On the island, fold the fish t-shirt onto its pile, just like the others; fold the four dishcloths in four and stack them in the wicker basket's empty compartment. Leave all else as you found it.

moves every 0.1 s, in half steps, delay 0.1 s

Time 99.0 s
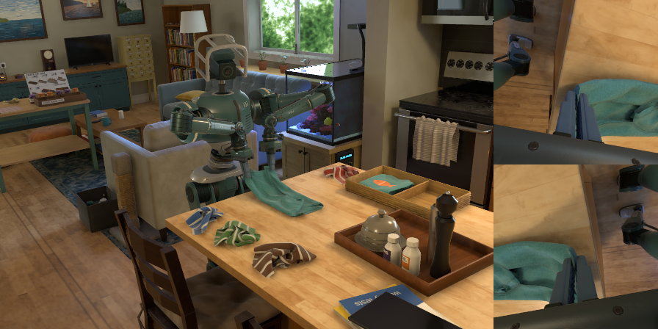C519 R490692750518598492443517580006e431614702 L519692771502598480560482422004e582616811

hold
hold
hold
R509484486 L507482486
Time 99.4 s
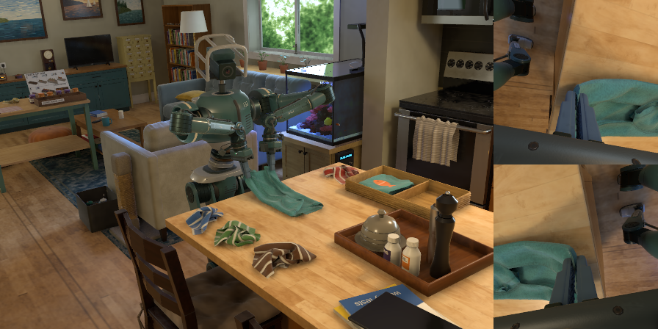C519 R490692750519598492443517580006e431614702 L519692771502598480560483422004e582616811

R517466474 L517466474
R521460471 L522462469
R522462469 L524462467
R525466462502500502500 L527466462502502500500e498480511
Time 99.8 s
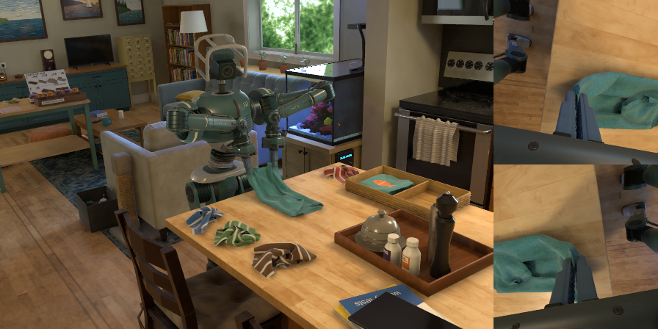C519 R494684744519598492443517580006e427611703 L523684765502598480560483422004e583612815

R530470457503500504500e492490502 L530472457502502502500
R532472455503500504500e498490502 L532474455502500502500
R534476455502500502500e502494502 L534476455502500502500
R534482455504500501500 L533482453505500503500
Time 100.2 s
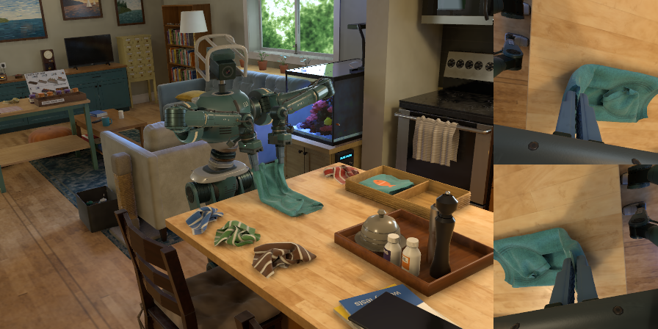C519 R501678734517598495443514581006e426610703 L530677755500598482559486421004e582610816

R535488452505500503500 L535490448505500503500
R535492450505498505500 L537492448505500503500
R535494450505498503500 L537494450505500503500
R535502450505500503500 L535502450505500503500
